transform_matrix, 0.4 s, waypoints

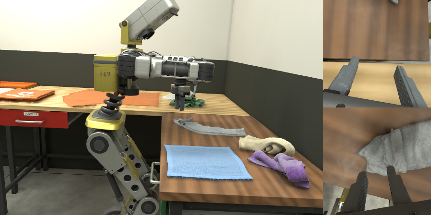R 292 80 876, 2 -3 -100, 50 -86 4, 30. L 368 291 919, -10 -46 -88, -98 22 0, 55. Base. Camera 135 -1266 1184, 5 97 -22, 100 -4 5
right matrix: 0.863 0.504 0.019 0.292 0.504 -0.863 -0.031 0.080 0.001 0.036 -0.999 0.876; gripper: 0.030
left matrix: -0.198 -0.975 -0.100 0.368 -0.860 0.221 -0.459 0.291 0.470 -0.005 -0.883 0.919; gripper: 0.055
base: 0.000 0.000 0.000

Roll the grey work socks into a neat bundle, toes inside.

right matrix: 0.863 0.505 0.002 0.298 0.505 -0.863 0.001 0.071 0.002 0.000 -1.000 0.880
left matrix: -0.197 -0.975 -0.100 0.368 -0.861 0.221 -0.458 0.291 0.469 -0.004 -0.883 0.919
